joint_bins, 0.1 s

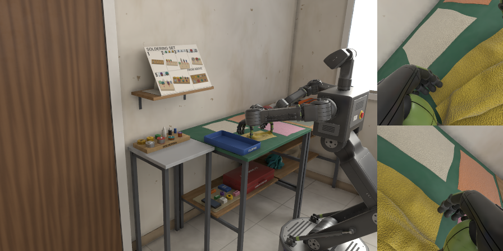R joints 92 30 -110 105 -132 74 -82, 519 -100 34, 0 -1 -100, 98 -18 0, 70, tips 15 4 125, 21 89 125, 4 89 125, -13 90 121, -27 91 108. L joints 79 35 -92 99 47 -61 59, 551 92 35, 1 1 -100, -97 26 -1, 70, tips 15 -4 125, 21 -89 126, 4 -89 125, -13 -90 121, -28 -92 108. Torso joints 363. Base. Camera -538 1677 711, 68 -66 -31, -69 -72 0

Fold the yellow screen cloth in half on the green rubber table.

130 129 129 129 130 129 127 186 128 128 128 128 128 128 128 128 128 128 128 128 128 128 128 129 128 129 129 129 127 127 187 128 128 128 128 128 128 128 128 128 128 128 128 128 128 128 128 128 128 128
